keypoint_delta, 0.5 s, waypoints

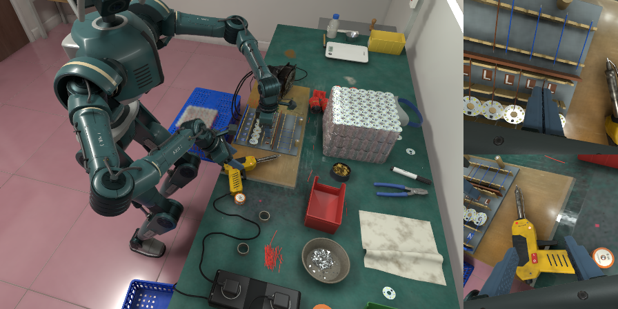R 23 767 693, 60 78 20, 31 1 -95, 62. L 147 827 880, 7 100 -2, -26 0 -96, 1. Base. Camera 868, 1 73 68, 100 -1 0

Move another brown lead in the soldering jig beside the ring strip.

R500500500500500500500500500 L502511499498501496501501504
